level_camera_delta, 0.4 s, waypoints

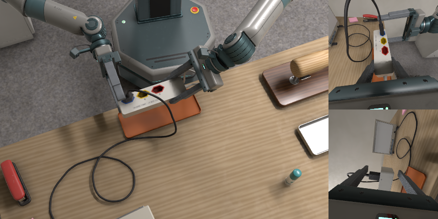R -128 1067 542, 36 18 -92, -7 98 17, 112. L 21 1078 589, -71 69 -14, -36 -19 92, 58. Camera 2015, 0 90 44, 100 0 0

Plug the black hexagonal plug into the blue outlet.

R500507501500500500460 L500499500500500501490
